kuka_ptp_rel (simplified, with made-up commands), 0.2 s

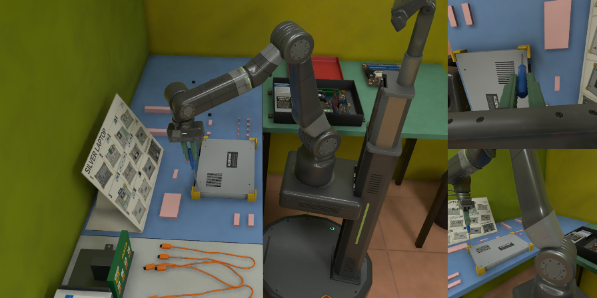R joints -36 28 76 7 81 115, 464 251 171, -14 5 -99, 97 18 -13, 13. Torso joints 373. Base. Camera 95 1314 1151, 18 -74 -65, -97 -24 0

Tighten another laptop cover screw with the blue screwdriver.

PTP_REL {A1 -0.04, A2 -0.26, A3 0.29, A4 -0.09, A5 -0.18, A6 21.59}
GRIP(4.5)
